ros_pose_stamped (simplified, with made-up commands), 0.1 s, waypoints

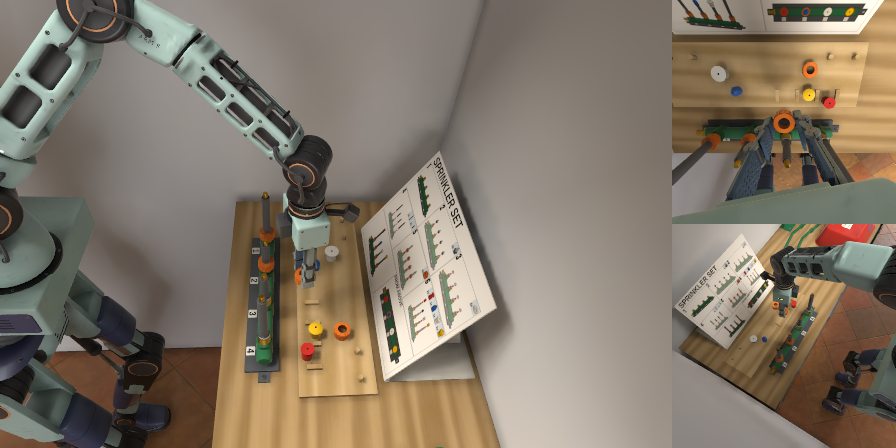R 538 28 150, 1 0 -100, 27 -96 0, 34. Base. Camera 507 -563 912, 10 69 -72, 100 -6 8
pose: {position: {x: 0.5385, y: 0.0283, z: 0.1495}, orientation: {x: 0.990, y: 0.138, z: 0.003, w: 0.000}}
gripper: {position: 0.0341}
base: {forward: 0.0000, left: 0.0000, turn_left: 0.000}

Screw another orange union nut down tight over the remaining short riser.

pose: {position: {x: 0.5133, y: 0.0258, z: 0.1798}, orientation: {x: 0.892, y: 0.452, z: -0.003, w: 0.001}}
gripper: {position: 0.0000}
base: {forward: -0.0002, left: -0.0001, turn_left: 0.000}
